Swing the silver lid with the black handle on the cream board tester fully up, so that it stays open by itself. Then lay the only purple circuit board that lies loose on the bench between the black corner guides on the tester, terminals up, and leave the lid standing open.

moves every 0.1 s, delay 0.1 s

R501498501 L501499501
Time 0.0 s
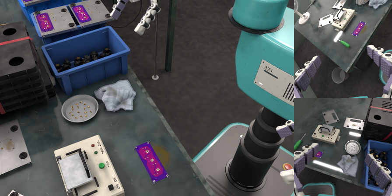C548 R486616422446567448444517581116e583501455 L566624326425566506529524593116e639505370

R501500501 L501501501
R501505501e499507500 L501505501e499507499
R501513500e498515500 L501513500e500515500
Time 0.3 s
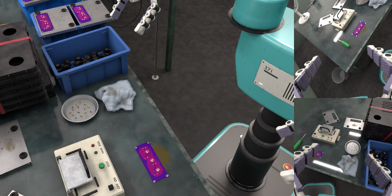C548 R486616422447567448444517581116e583501455 L566624326425566506529524593116e639505370

R501522500e498523500 L501521500e499523499
R501529500e492527500 L501529500e497529494
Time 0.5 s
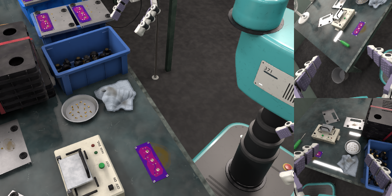C548 R486618422447567448444517581116e583502455 L566625326425566506529524593116e638506370

R501533501e488529500 L501532500e495531491
R501531501e490529500 L501532500e496531493
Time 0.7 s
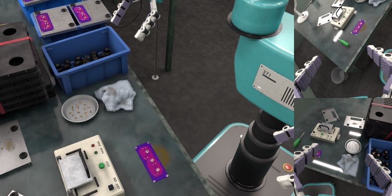C548 R486622422447567448444517581116e582506455 L566630326425566506529524593116e638510369

R501529501e495529500 L501529501e498530496
R501527501e500529500 L501527501e500529500
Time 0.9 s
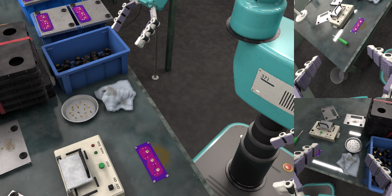C548 R486628422446567448444517581116e580511455 L566635326425566506529524593116e637515368

R501527501e500529500 L501526501e500529501
R501528500e498529500 L501528501e499530499
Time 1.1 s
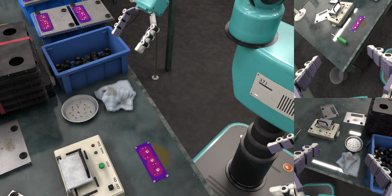C548 R486631422447567448444517581116e580515455 L566639326425566506529524593116e637520368

R501527500e500529500 L501527500e500529500
R501527500e500529500 L501527500e500529499
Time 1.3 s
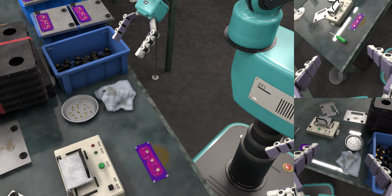C548 R486637422447567448444517581116e580520455 L566644326425566506529524593116e638524368

R501526501e501529500 L501526500e500529500
R501527501e501529500 L501527501e500529500
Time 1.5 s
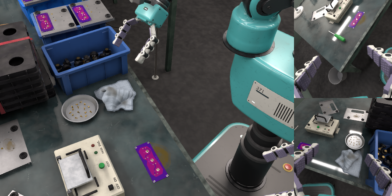C548 R486642422447567448444517581116e580525455 L566649326425566506529524593116e638529368

R501524501e504529500 L501525501e501528502
R501519500e510526500 L501519501e503524507
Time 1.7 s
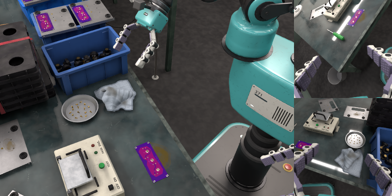C548 R486646422447567448444517581116e581529455 L566653326425566506529524593116e638533368

R501511500e510518500 L501511501e503516507
L501504501
